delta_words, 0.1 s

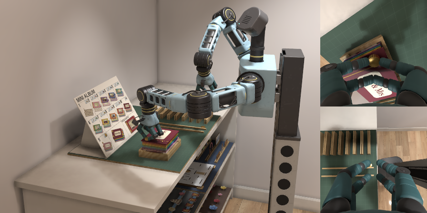R 234 640 2125, 17 88 45, 93 0 -36, 11, tips 19 -13 130, 19 14 131, -19 14 131, -19 -14 131. L -44 767 1824, 7 100 6, -66 0 75, 14, tips 19 16 108, 19 -14 108, -19 -5 103, -19 5 103. Base. Camera 1669, 0 32 95, 100 0 0

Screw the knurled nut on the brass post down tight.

R right 0 tipaway 0i500500500m500499500r500501500 L right 1 near 2 cw 4 close 14t500486491i500519484m500509494r500492493 B500500500
